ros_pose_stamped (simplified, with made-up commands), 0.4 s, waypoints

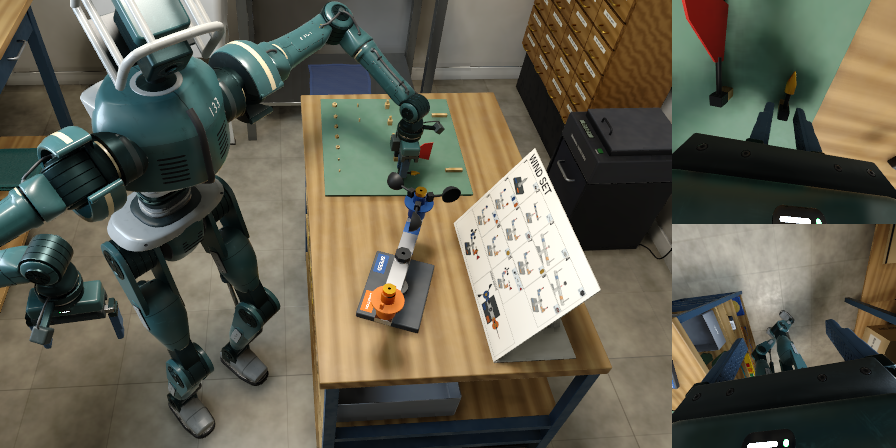R 258 -386 265, 0 -1 -100, -62 -78 1, 110. L 290 553 50, -2 -3 -100, 70 -71 1, 28. Base. Camera 931 -548 1182, -42 53 -74, 76 65 4
right_pose: {position: {x: 0.2576, y: -0.3864, z: 0.2651}, orientation: {x: 0.944, y: -0.330, z: 0.002, w: 0.004}}
right_gripper: {position: 0.1100}
left_pose: {position: {x: 0.2901, y: 0.5528, z: 0.0495}, orientation: {x: 0.926, y: 0.378, z: -0.016, w: 0.011}}
left_gripper: {position: 0.0284}
base: {forward: 0.0000, left: 0.0000, turn_left: 0.000}

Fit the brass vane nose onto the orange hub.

right_pose: {position: {x: 0.2574, y: -0.3864, z: 0.2648}, orientation: {x: 0.944, y: -0.330, z: 0.002, w: 0.004}}
left_pose: {position: {x: 0.2903, y: 0.5524, z: 0.0431}, orientation: {x: 0.926, y: 0.378, z: -0.016, w: 0.011}}
base: {forward: -0.0001, left: 0.0001, turn_left: 0.000}
